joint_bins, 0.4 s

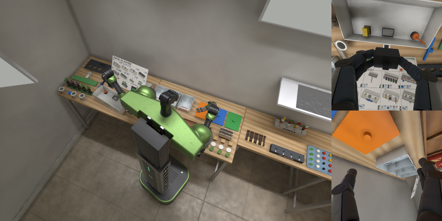R joints -14 9 117 9 -75 -137, 559 -2 152, 10 61 -78, -98 21 4, 126, tips 0 -75 146, 12 74 147, -12 74 147. L joints 84 32 104 -2 -97 -165, 153 787 224, 15 0 -99, -13 99 -2, 44, tips 0 30 145, 12 -31 147, -12 -31 146. Torso joints 642. Base. Camera -431 -391 1694, 40 34 -85, 65 -76 0

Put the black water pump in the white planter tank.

128 128 128 128 128 128 255 128 128 128 128 128 128 128 128 128 130 103 107 129 174 128 59 128 128 128 128 128 128 128 128 128 128 128 128 128
